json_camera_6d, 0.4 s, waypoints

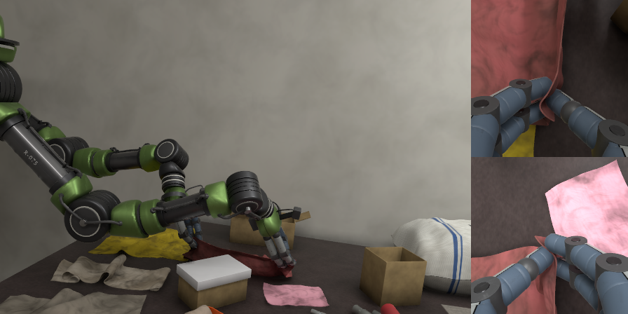R 128 253 964, 42 88 21, -22 32 -92, 0, tips 0 -5 146, 12 5 148, -12 7 148. L -110 221 1024, 35 93 14, -22 23 -95, 0, tips 0 5 147, 12 -6 147, -12 -7 148. Camera 444, 8 -99 -14
{"right": {"position": [0.128, 0.253, 0.964], "rotation": [0.882, -0.339, -0.329, -0.219, 0.323, -0.921], "gripper": 0.000, "thumb": [0.000, -0.005, 0.146], "index": [0.012, 0.005, 0.148], "middle": [-0.012, 0.007, 0.148]}, "left": {"position": [-0.110, 0.221, 1.024], "rotation": [0.912, -0.299, -0.280, -0.218, 0.226, -0.949], "gripper": 0.000, "thumb": [0.000, 0.005, 0.147], "index": [0.012, -0.006, 0.147], "middle": [-0.012, -0.007, 0.148]}}

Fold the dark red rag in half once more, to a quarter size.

{"right": {"position": [0.132, 0.253, 1.010], "rotation": [0.899, -0.343, -0.273, -0.214, 0.199, -0.956], "gripper": 0.000, "thumb": [0.000, 0.007, 0.141], "index": [0.012, -0.006, 0.143], "middle": [-0.012, -0.002, 0.144]}, "left": {"position": [-0.112, 0.226, 1.051], "rotation": [0.922, -0.302, -0.241, -0.211, 0.128, -0.969], "gripper": 0.000, "thumb": [0.000, -0.007, 0.141], "index": [0.012, 0.002, 0.144], "middle": [-0.012, 0.004, 0.144]}}
